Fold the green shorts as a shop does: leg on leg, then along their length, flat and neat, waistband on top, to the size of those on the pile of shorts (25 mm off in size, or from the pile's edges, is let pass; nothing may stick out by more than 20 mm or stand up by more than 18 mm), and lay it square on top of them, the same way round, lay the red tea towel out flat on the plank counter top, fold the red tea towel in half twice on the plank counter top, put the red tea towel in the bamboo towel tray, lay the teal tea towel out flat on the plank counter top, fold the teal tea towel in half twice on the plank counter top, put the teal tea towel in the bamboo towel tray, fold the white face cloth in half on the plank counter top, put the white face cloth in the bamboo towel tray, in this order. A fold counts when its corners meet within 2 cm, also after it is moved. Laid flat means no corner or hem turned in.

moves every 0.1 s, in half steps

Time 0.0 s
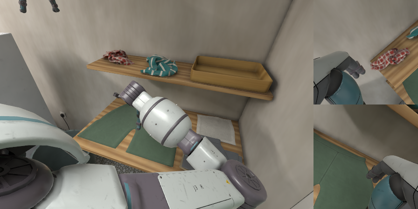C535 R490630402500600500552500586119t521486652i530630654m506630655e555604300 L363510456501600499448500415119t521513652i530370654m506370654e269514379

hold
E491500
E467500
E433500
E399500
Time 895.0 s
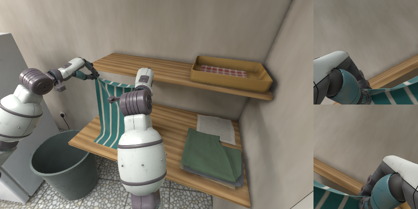C535 R491581406508565575518425563000t522547654i532562655m506561655e496644266 L422582430543565563473575440000t520451654i530436655m506437654e327643325

R510532530509500497500 L509532531509500497500
R509530526509500497500 L507530527509500497500
R507524521508502497500 L507524519508500497500
R505516513506502498500 L505516513506500498500
R502508506 L503508508
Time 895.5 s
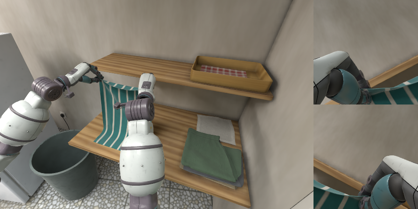C535 R493587413510560579516420558000t522547654i532562655m506561655e492647264 L424588437544560567475580445000t520451654i530436655m506437654e328646321

hold
R500500500
hold
hold
hold
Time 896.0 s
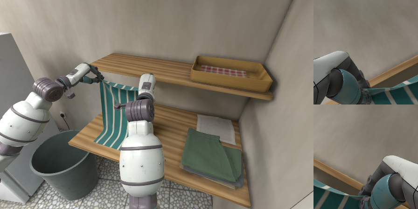C535 R493588413510560580516420558000t522547654i532562655m506561655e492647264 L424589437545559567475580445000t520451654i530436655m506437654e328646321

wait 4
R501506504 L501506504502500499500
R503512509502500499500 L503512509
R506522517504500499500 L506522517504500499500
R508528523506500498500 L508526523506500498500
R509534526508498497500 L509534526508500497500
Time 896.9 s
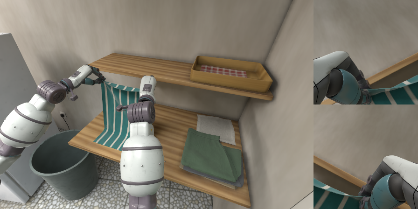C535 R495591416511558581515419556000t522547654i532562655m506561655e491648264 L426592440545557568476582448000t520451654i530436655m506437654e329647320

R510538530508500497500 L510536530508500497500
R511538532508500497500 L511538532508500497500
R509538533508500497500 L511538532508500497500
R510536530508500497500 L510538530506500498500
R510538530 L510538530504500499500
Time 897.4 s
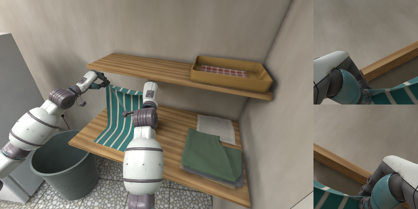C535 R497600424512553584513415551000t522547654i532561655m506561655e487649264 L428601448546552572478585452000t520451654i530436655m506437654e332648318

R510536530504500499500 L509536533504500499500
R511536532504500499500 L509538533504500499500
R511538532 L511538532
R511538532 L510538530
R511538532 L511536532
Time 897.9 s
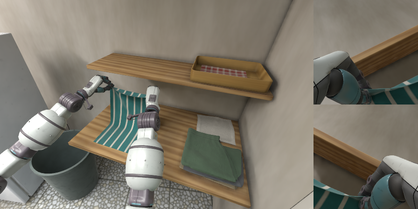C535 R500611433512550586512414549000t522547654i532561655m506561655e485649268 L431612457547550573478586455000t520451654i530436655m506437654e336648320

R511538532 L511536532
R510538528496500501500 L510538530498500501500
R508540523494500502500 L506542523494498502500
R504540511492500503500 L502540512491498503500
R499534498489500504500 L499532498489500504500
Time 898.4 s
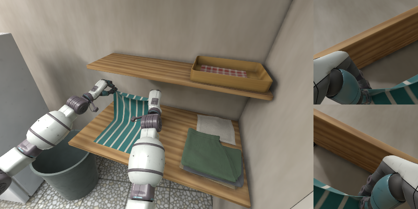C535 R503621439511553584513416552000t522547654i532561655m506561655e484647271 L433622463546553571477584451000t520451654i530436655m506437654e339646322

R492522477487500505500 L492522477487500505500
R486516458485500505500 L486516460485500505500
R484520453487500505500 L484518453489500504500
R487520456492500503500e506516462 L485520457492500503500
R487530462494500502500e502518463 L487530462492500503500
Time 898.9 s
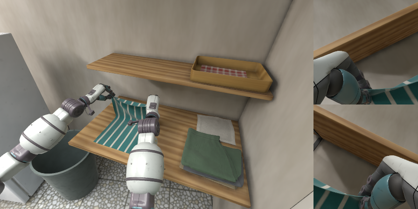C535 R499627430509562578516422560000t522547654i532562655m506561655e486650264 L430628454544562565475578443000t520451654i530436655m506437654e334650317

R488534466494500502500 L488532466494500502500
R488532466494500502500 L488534466496500501500
R490530465 L488532466498500501500
R489532463 L488532466e478514467
R488536466 L488534466e480514467
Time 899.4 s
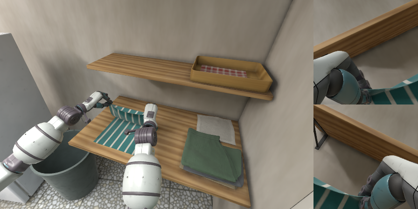C535 R497635422509565576517424563000t522547654i532562655m506561655e484655254 L427636446543564563474576441000t520451654i530436655m506437654e329654308

R486536467 L488536466e483516463
R487536469 L488538466e489518462
R489536468 L487536469e489516462
R488534466 L489536468e491516461
R488536466502500499500 L488534466e492516458
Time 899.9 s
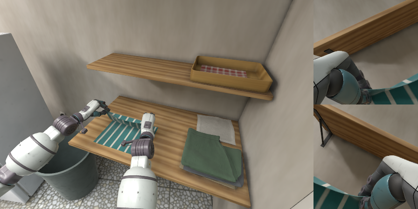C535 R493645412509565576517424563000t522547654i532562655m506561655e480659244 L424646436543564563474576441000t520451654i530436655m506437654e326659298

R488536466 L490536465502500499500
R488536466502500499500 L488536466
R488536466502500499500 L488538466504500499500
R489536468504500499500 L489536468
R489536468 L489538468502500499500
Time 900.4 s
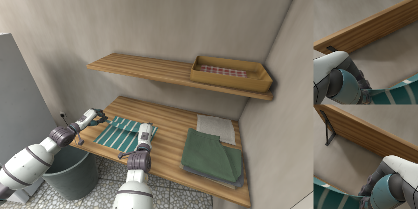C535 R490654403509563577516423561000t522547654i532562655m506561655e474663234 L421655427543563565475578442000t520451654i530436655m506437654e324663286

R489538468502500499500 L489536468502500499500
R489538468502500499500 L489536468
R490534470 L490534470502500499500
R491528474502500499500 L492528475
R493522481 L493524481502500499500
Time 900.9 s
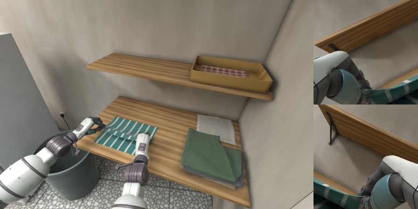C535 R488663395510561578516421560000t522547654i532562655m506561655e469665225 L418664420544561566475579444000t520451654i530436655m506437654e323665276

R495518487 L495518487
R497510492 L497510492
hold
R500500500 L500500500
hold
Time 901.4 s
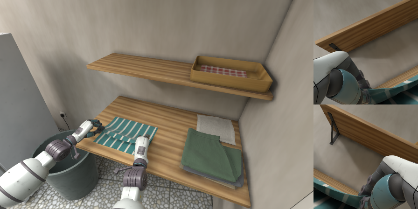C535 R487665394510561578516421560000t522547654i532562655m506561655e467666223 L417666418544561566475579444000t520451654i530436655m506437654e323665274

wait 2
R499502498 L499502498
R496506495 L498506494
R495512491 L497512491
R494514487 L495514487
R494516483 L494516483
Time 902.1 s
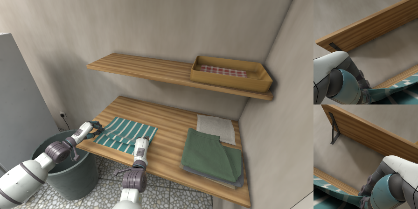C535 R486667392510561578516421560000t522547654i532562655m506561655e466666221 L417668416544561566475579444000t520451654i530436655m506437654e322666272

R493514481 L493516481
R493514479503500501500 L493514479
R491514480 L493512479502500499500
R493512479502502499500 L493512479
R493506481 L493510481502500499500
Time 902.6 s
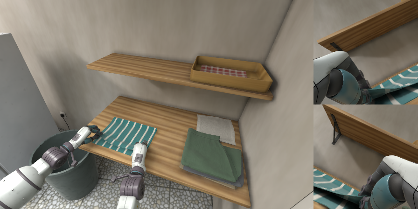C535 R484671387510560579516421559000t522547654i532562655m506561655e462667216 L415672411544560567475579444000t520451654i530436655m506437654e321666266

R495508485502500499500 L495508485
R497506491 L496506489
R499504496
hold
hold
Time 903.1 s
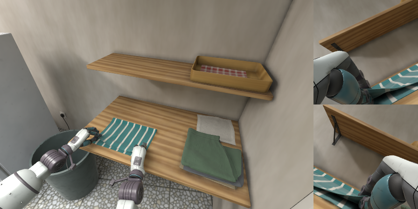C535 R483672385510560580516420558000t522547654i532562655m506561655e461667213 L414673409544560567476580445000t520451654i530436655m506437654e321666263

hold
hold
R501492504 L501494504
R503486509 L504486511
R507476519498500501500 L507476519
R508472525 L508470525498500501500
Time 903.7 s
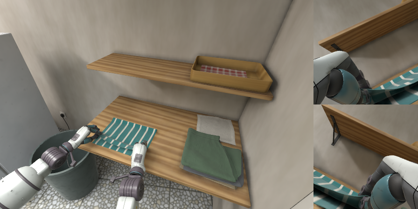C535 R484668387510560579516420558000t522547654i532562655m506561655e462667215 L415669411544560567476580445000t520451654i530436655m506437654e321666266

R510464530498500501500 L510464528
R511460532498500501500 L511460532498500501500
R514456533498500501500 L511460532498500501500
R514458533 L512458534498500501500
R512460534498500501500 L512460534
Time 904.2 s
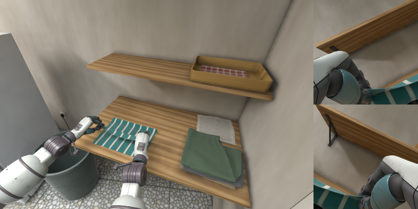C535 R487659395510561578516421560000t522547654i532562655m506561655e468665224 L418660419544561566475579444000t520451654i530436655m506437654e322665276

R512458534498500501500 L512458536498500501500
R512460534 L510458535
R512458534498500501500 L510458535498500501500
R512458534 L511458532
R512458534498500501500 L513456531498500501500
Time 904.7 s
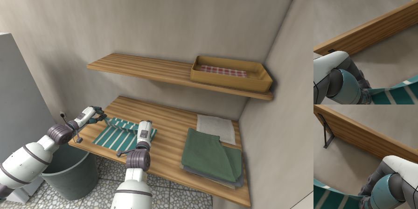C535 R490647405509563577517422561000t522547654i532562655m506561655e474663235 L421648429543563565474578442000t520451654i530436655m506437654e324662288

R512458534498500501500 L513458531
R512456534498500501500 L512458534498500501500
R512460534 L512458534
R512460534498500501500 L510458535498500501500
R512458534 L512460534
